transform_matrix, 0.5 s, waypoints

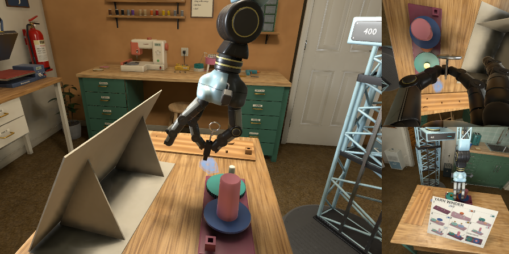R 720 -67 189, 19 -3 -98, 82 -54 18, 10, tips 0 -18 175, 30 95 177, 0 14 178, -30 103 173. Camera 1010 380 463, -43 -81 -40, -89 46 2
matrix: 0.539 0.820 0.193 0.720 0.838 -0.545 -0.028 -0.067 0.082 0.177 -0.981 0.189; gripper: 0.010; thumb: 0.000 -0.018 0.175; index: 0.030 0.095 0.177; middle: 0.000 0.014 0.178; ring: -0.030 0.103 0.173

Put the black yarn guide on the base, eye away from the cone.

matrix: 0.535 0.829 0.162 0.782 0.826 -0.554 0.109 0.035 0.180 0.076 -0.981 0.191; gripper: 0.000; thumb: 0.000 -0.002 0.168; middle: 0.000 -0.014 0.164; ring: -0.030 0.108 0.169
